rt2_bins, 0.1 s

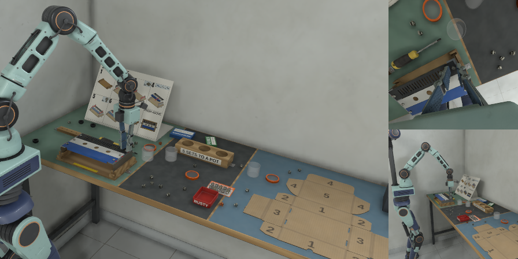R 469 -214 94, 0 0 -100, -22 -98 0, 20. Base. Camera -824 -1027 962, 83 33 -45, 41 -91 9

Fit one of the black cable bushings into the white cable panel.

0 128 128 128 128 128 128 217 128 128 128
